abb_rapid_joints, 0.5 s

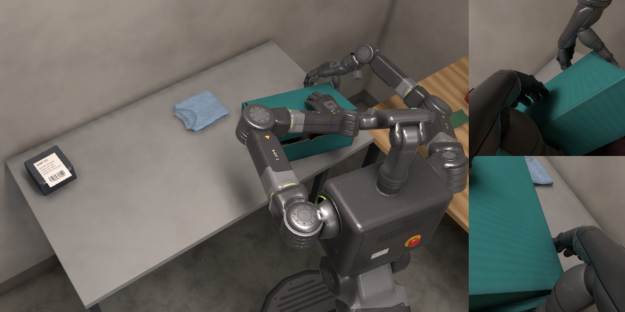R joints 67 34 -53 59 93 -67 -39, 619 -203 82, -5 17 -98, 60 79 11, 96, tips 15 -11 123, 21 99 126, 4 106 125, -13 107 121, -28 103 103. L joints 96 0 -102 103 34 -91 106, 474 -113 147, 35 -2 -94, -94 4 -35, 83, tips 15 2 125, 21 -96 126, 4 -96 125, -13 -96 121, -28 -97 106. Torso joints 286. Base. Camera -538 682 1560, 54 -26 -80, -39 -92 3
T_ROB_R: MoveAbsJ [67.3,34.1,-52.9,59.1,93.1,-66.9,-38.7], vmax, fine, tool0;
T_ROB_R: g_MoveTo 96.0;
T_ROB_R: Set_thumb [15.0,-10.7,123.5];
T_ROB_R: Set_index [20.9,99.2,126.0];
T_ROB_R: Set_middle [4.2,106.4,125.3];
T_ROB_R: Set_ring [-12.6,106.8,121.5];
T_ROB_R: Set_little [-27.8,103.3,102.8];
T_ROB_L: MoveAbsJ [96.0,0.1,-102.3,102.9,34.2,-91.2,106.5], vmax, fine, tool0;
T_ROB_L: g_MoveTo 82.9;
T_ROB_L: Set_thumb [15.0,1.6,124.7];
T_ROB_L: Set_index [20.8,-96.3,125.6];
T_ROB_L: Set_middle [4.1,-96.4,125.0];
T_ROB_L: Set_ring [-13.0,-96.5,121.2];
T_ROB_L: Set_little [-27.9,-97.2,106.1];
Set_torso [285.9];
Set_base [0.0,0.0,0.0];

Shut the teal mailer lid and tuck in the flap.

T_ROB_R: MoveAbsJ [67.1,34.1,-53.0,59.4,93.1,-67.0,-39.0], vmax, fine, tool0;
T_ROB_R: Set_thumb [15.2,-10.5,123.6];
T_ROB_R: Set_index [21.9,96.2,126.0];
T_ROB_R: Set_middle [4.2,106.7,125.2];
T_ROB_R: Set_ring [-12.5,106.5,121.6];
T_ROB_R: Set_little [-28.1,103.8,102.8];
T_ROB_L: MoveAbsJ [95.1,-0.7,-104.3,103.4,30.7,-92.5,108.7], vmax, fine, tool0;
T_ROB_L: g_MoveTo 68.6;
T_ROB_L: Set_thumb [15.2,-1.8,125.3];
T_ROB_L: Set_index [20.5,-95.7,125.8];
T_ROB_L: Set_middle [4.1,-95.4,126.0];
T_ROB_L: Set_ring [-12.5,-95.6,121.2];
T_ROB_L: Set_little [-27.9,-97.0,106.3];
Set_base [0.0,0.1,0.0];
